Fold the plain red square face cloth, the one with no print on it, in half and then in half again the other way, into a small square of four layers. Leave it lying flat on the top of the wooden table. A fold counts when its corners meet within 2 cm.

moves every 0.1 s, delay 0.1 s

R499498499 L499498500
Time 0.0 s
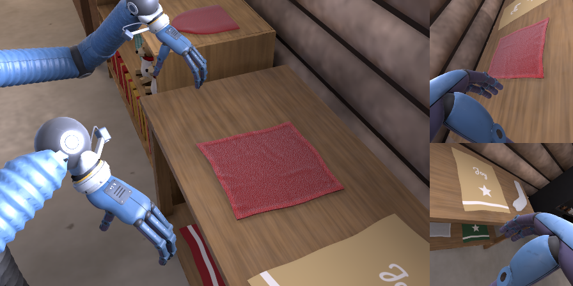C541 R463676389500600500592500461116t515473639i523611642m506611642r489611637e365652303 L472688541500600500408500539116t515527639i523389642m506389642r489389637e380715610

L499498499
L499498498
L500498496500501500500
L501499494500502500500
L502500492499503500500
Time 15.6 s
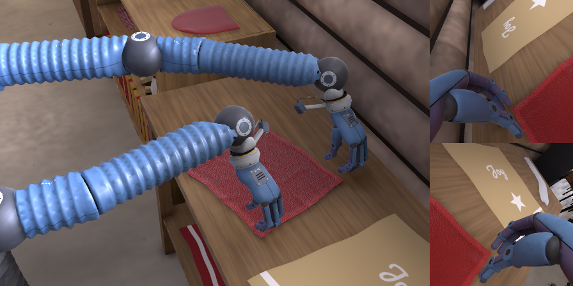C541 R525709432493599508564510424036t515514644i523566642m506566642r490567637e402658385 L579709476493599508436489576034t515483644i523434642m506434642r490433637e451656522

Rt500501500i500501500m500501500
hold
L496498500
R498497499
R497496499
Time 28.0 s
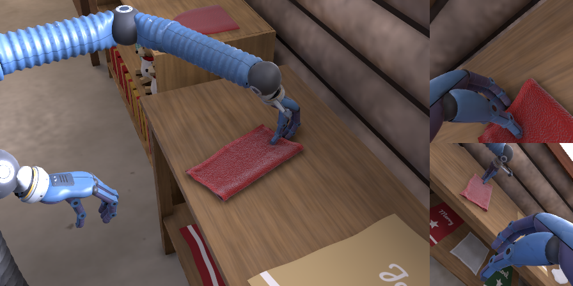C541 R436684409516598507590482541035t515516644i523566643m506566642r490568638e347651288 L547720513489599491423486438033t515483644i523435642m506435642r489435637e432663575

L499499500t500495500i500504500m500505500r500505500
L499500500t500495500i500504500m500505500r500505500
Lt500495500i500504500m500505500r500505500
Lt500499500i500504500m500505500r500505500
Li500504500m500505500r500505500
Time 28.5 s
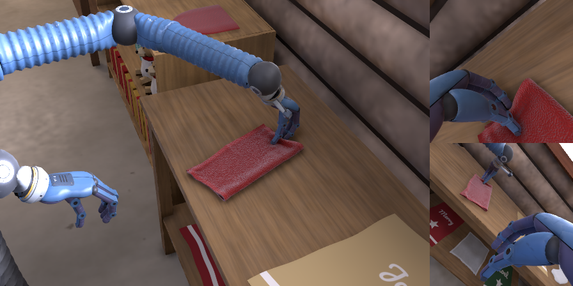C541 R436684409516598507590482541035t515516644i523566643m506566642r490568638e347651288 L547720513489599491423485438022t515479644i523441642m506443642r489443637e432663575

Li500504500m500505500r500505500
Li500504500m500505500r500505500
Li500505500m500505500r500505500
Li500505500m500505500r500505500
Li500505500m500506500r500505500
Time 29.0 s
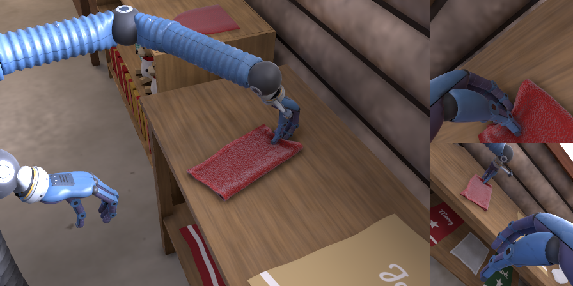C541 R436684409516598507590482541035t515516644i523566643m506566642r490568638e348651288 L547720513489599491423485438016t515480644i523448642m506450643r489451638e432663575

Li500505500m500506499r500505500
Li500505500m500506499r500505500
Lt500499500i500505500
L498500499i500506500
Lt500495501i499503499
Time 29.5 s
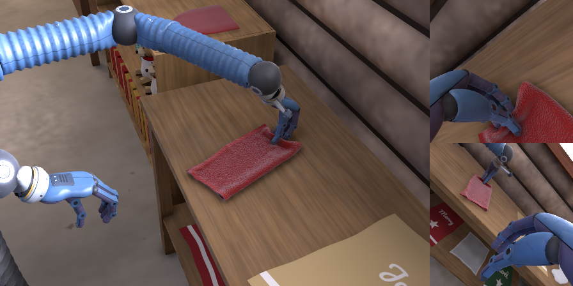C541 R436684409516598507590482541035t515516644i523566643m506566642r490568638e347651288 L547720513489599491423485438010t515481644i524455643m506456643r489458638e432663575

Lt501486500i498506496m500505497
Lt501478500i497509495m499507497
L499499500t501476499i497509495m499507496
Li497509495
Lm500507496
